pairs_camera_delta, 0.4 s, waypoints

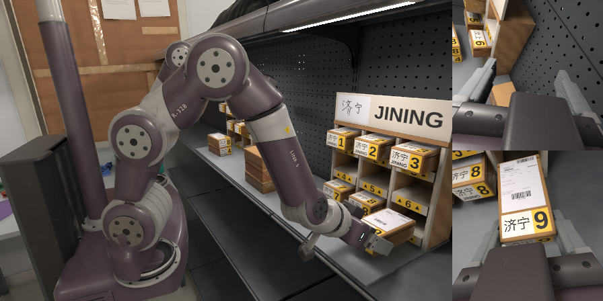R 308 187 561, 77 41 49, 41 27 -87, 73. L 164 -193 1043, 18 5 98, 95 -27 -16, 91. Base. Camera 423, -6 -95 -31

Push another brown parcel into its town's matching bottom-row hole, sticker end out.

R: position x=+0 y=+0 z=+0 rotation rx=+0.0 ry=+0.0 rz=+0.0 grip=-3 | L: position x=-7 y=+90 z=+3 rotation rx=-21.9 ry=-22.5 rz=+2.7 | base forward=+0 left=+0 turn_left=+0.0
